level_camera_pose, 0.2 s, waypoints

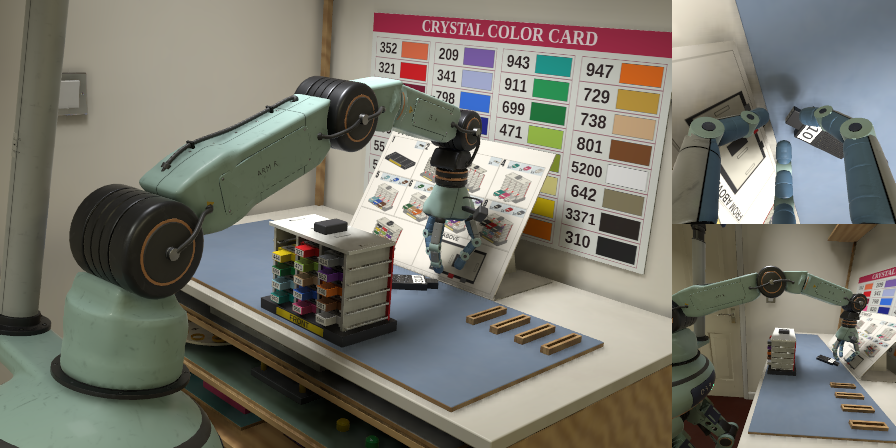R 228 466 1492, 1 100 0, -100 1 -1, 37, tips 0 -26 146, 23 13 147, -23 13 146. Base. Camera 527, 1 26 97, 100 -5 0
R557617623501600500400501499037t500500500i500500500m500500500 B500500500

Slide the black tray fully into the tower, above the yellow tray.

R558619623501600500400501500037
